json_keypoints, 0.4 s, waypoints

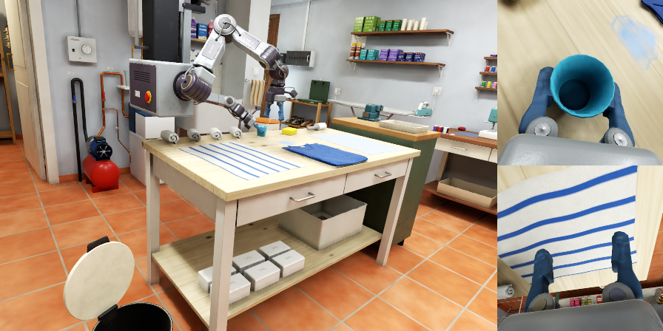R 327 -368 991, 0 0 -100, 0 -100 0, 72. L 631 8 838, 61 -55 -57, -67 -74 0, 57. Base. Camera -600 -1260 1168, 64 71 -30, 76 -65 9
{"right": {"points": [326.8, -368.0, 1110.9, 326.9, -322.1, 990.9, 326.9, -414.1, 991.0]}, "left": {"points": [558.1, 74.8, 906.1, 605.0, -20.3, 837.9, 656.9, 36.8, 837.6]}, "base": [0.0, 0.0, 0.000]}

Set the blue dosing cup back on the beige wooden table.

{"right": {"points": [326.5, -367.9, 1110.6, 326.6, -321.9, 990.6, 326.6, -413.9, 990.6]}, "left": {"points": [557.8, 75.1, 901.8, 610.5, -13.7, 833.6, 650.9, 30.8, 833.5]}, "base": [0.1, -0.2, 0.000]}
